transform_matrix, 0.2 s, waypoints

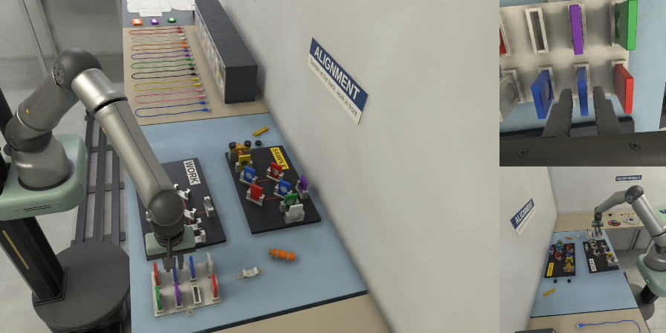R 396 -444 63, 0 0 -100, -100 0 0, 22. Base. Camera 400 -961 869, 24 70 -67, 96 -27 7
matrix: 0.001 -1.000 -0.003 0.396 -1.000 -0.001 -0.002 -0.444 0.002 0.003 -1.000 0.063; gripper: 0.022
base: 0.000 0.000 0.000

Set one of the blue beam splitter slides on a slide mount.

matrix: 0.001 -1.000 -0.002 0.396 -1.000 -0.001 -0.004 -0.445 0.004 0.002 -1.000 0.058
